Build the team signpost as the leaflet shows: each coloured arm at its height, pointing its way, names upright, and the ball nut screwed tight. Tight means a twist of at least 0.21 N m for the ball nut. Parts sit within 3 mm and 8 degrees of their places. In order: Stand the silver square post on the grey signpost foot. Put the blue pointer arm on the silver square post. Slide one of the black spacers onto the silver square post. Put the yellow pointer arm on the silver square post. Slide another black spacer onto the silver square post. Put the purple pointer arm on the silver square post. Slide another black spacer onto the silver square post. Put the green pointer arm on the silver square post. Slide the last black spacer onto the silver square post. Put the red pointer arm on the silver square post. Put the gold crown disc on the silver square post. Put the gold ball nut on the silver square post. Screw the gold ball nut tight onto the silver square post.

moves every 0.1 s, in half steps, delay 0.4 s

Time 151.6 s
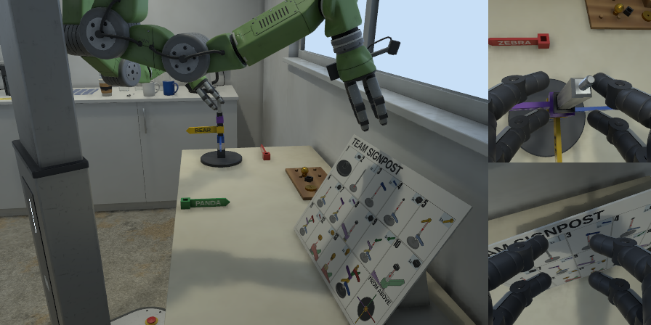C520 R567550448537593495487500401033t519475647i518525647m482524647r482475646e472520460 L474577624566573483496480402033t518525646i518475646m482474647r482524646e403540565

L560446434516498547500
L582480421516498544500
L583514415513496536500
L565548411510496527500
Re500498500 L544566410508498518500e512528468
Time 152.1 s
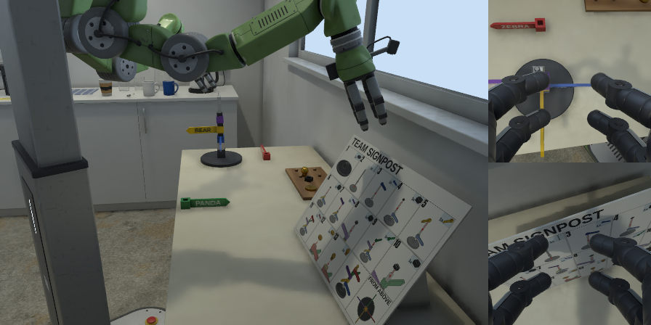C520 R567550448537593495487500401033t519475647i518525647m482524647r482475646e472520460 L470559614549587491501489401033t518525646i518475646m482475646r482524646e402535559

L525576410506500513500
L514578410505500508500
L501580408502500504500
L492582407501498503500
L486580406501498503500
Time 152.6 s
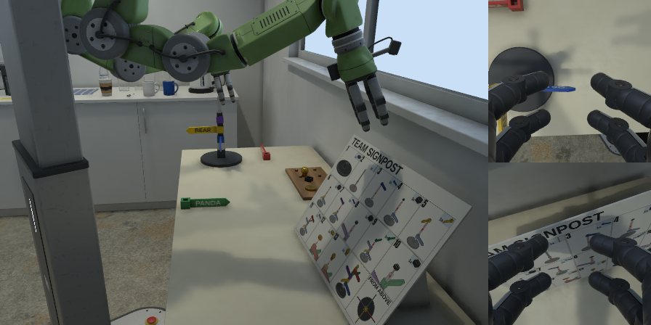C520 R567550448537593495487500401033t519475647i518525647m482524647r482475646e472520460 L487569591522597502506501400033t518525646i518475646m482475646r482524646e411534553

L479576406
L473572405
L468568402499500497500
L462564400499500495500
L458558398499500495500
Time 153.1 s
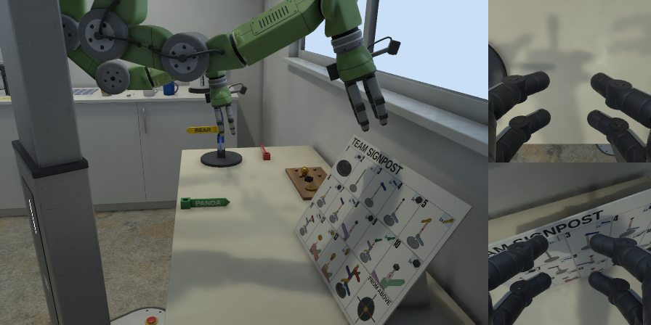C520 R567550448537593495487500401033t519475647i518525647m482524647r482475646e472520460 L486591567517598505507504400033t518525646i518475646m482475646r482524646e403541544

L455554399497500493500
L454550401495500492500
L455544411496500491500
L462536424494500490500
L472528446493500491500
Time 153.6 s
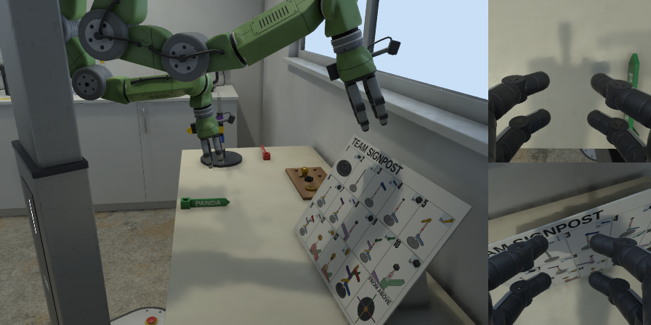C520 R567550448537593495487500401033t519475647i518525647m482524647r482475646e472520460 L477608540520598506507505400033t518525646i518475646m482475646r482524646e389545541

L482518468495500492500
L490512485
L496506495
L498502499498500499500
hold
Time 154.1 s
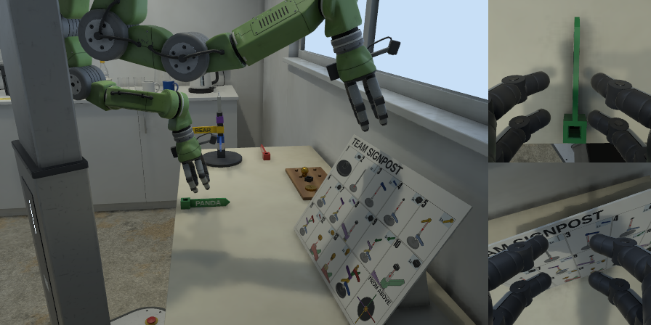C520 R567550448537593495487500401033t519475647i518525647m482524647r482475646e472520460 L468618520528596503508501400033t518525646i518475646m482475646r482524646e380546546

hold
L499508502
L499518502
L499528502
L499536502
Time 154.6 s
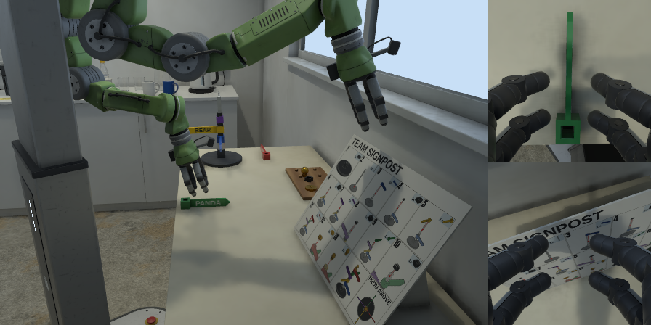C520 R567550448537593495487500401033t519475647i518525647m482524647r482475646e472520460 L468620519529596503508500400033t518525646i518475646m482475646r482524646e379546547

L500536500
L498532499
L498524499
L497516501
L497508501
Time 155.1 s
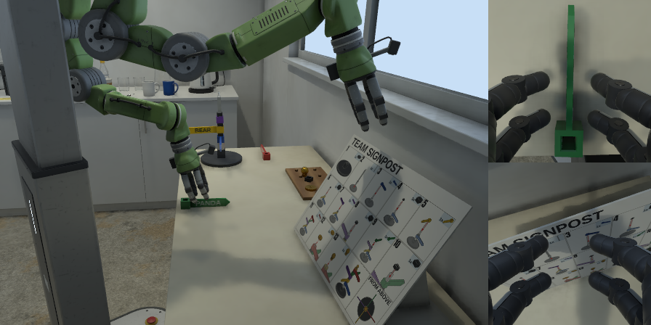C520 R567550448537593495487500401033t519475647i518525647m482524647r482475646e472520460 L468627519529596502508500400033t518525646i518475646m482475646r482524646e380547546

hold
hold
Lt500495500i500504500m500504500r500496500
hold
Lt500496500i500504500m500504500r500496500
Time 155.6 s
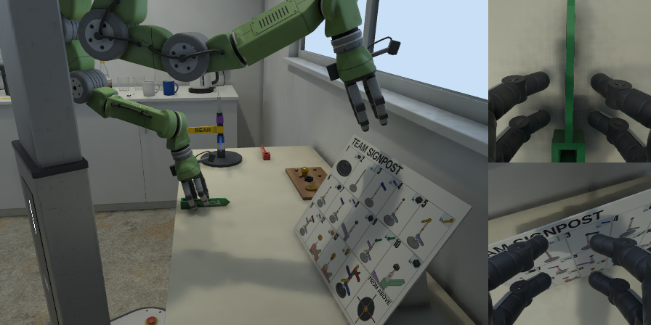C520 R567550448537593495487500401033t519475647i518525647m482524647r482475646e472520460 L468632519529596502508500400033t518525646i518475646m482475646r482524646e382549546

Lt500496500i500504500m500504500r500496500
Lt500496500i500504500m500504500r500496500
Lt500496500i500504500m500504500r500496500
Lt500496500i500504500m500504500r500496500
Lt500496500i500504500m500504500r500496500
Lt500496500i500504500m500504500r500496500
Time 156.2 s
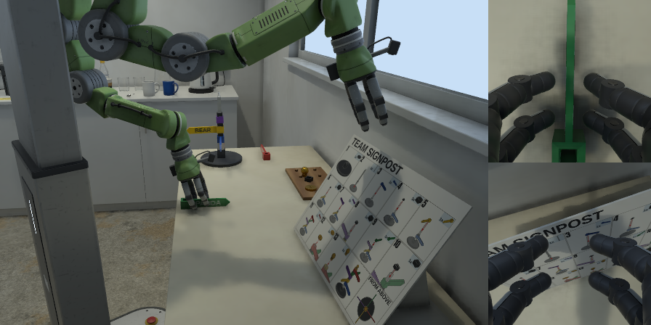C520 R567550448537593495487500401033t519475647i518525647m482524647r482475646e472520460 L468632519529596502508500400021t518518646i518481646m482480646r482520646e381549546

Lt500496500i500504500m500504500r500496500
Lt500496500i500504500m500504500r500496500
Lt500496500i500505500m500504500r500496500
Lt500496500i500505500m500504500r500496500
Lt500501500i500499500m500504500r500496500
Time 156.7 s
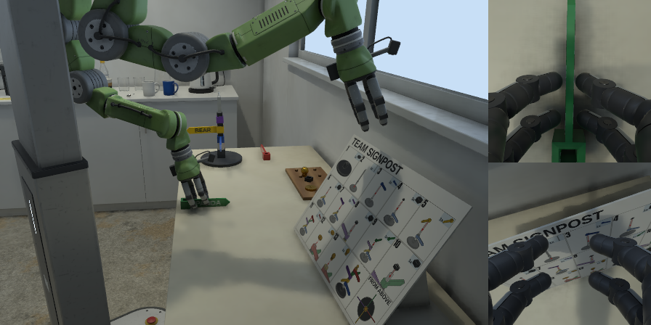C520 R567550448537593495487500401033t519475647i518525647m482524647r482475646e472520460 L468632519529596502508500400009t518512646i518487646m482486646r482514646e381549546

Li500499499m500499500r500496500
Lt500492497i500511496m500508497r500492497
Lt500481491i500527487m500524487r500477487
Lt500473483i500538475m500537475r500465475
L498492499t500471481i500540471m500539472r500463472
L498476499t500472482i500539472m500538473r500463473
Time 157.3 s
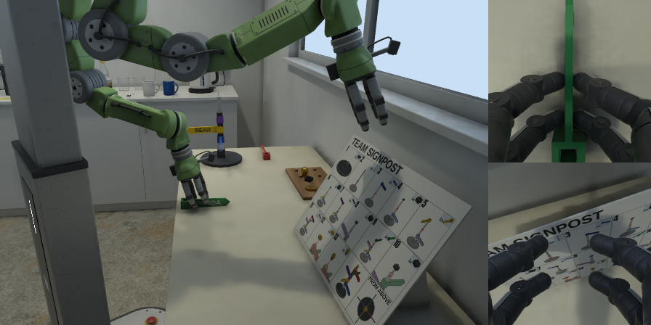C520 R567550448537593495487500401033t519475647i518525647m482524647r482475646e472520460 L468631519529596502508500400005t518510647i518488647m482490647r482509647e381549546

L507454504m500537474r500464474
L523432509
L547422519
L572422527497500501500
L589424534
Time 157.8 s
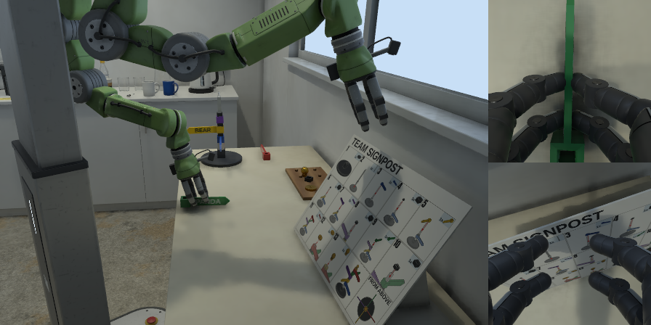C520 R567550448537593495487500401033t519475647i518525647m482524647r482475646e472520460 L468630519529596502508500400000t518506646i518491646m482492645r482507645e381548546

L592424536
L591422535
L586418535
L583416536500500500500
L582418537
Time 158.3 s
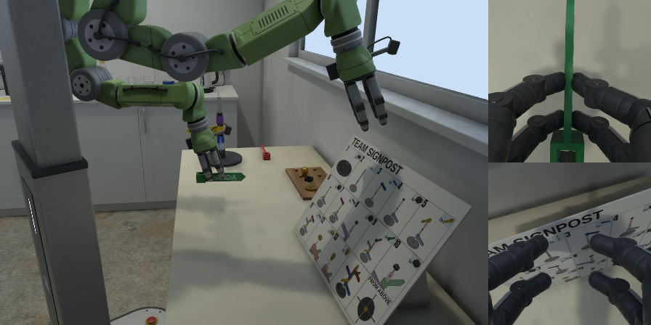C520 R567550448537593495487500401033t519475647i518525647m482524647r482475646e472520460 L482610524529596501508498400000t518506646i518491646m482492645r482507645e389546542

L577424534499500502500
L568436531
L551452524
L533466515
L516480507i500540471r500465475
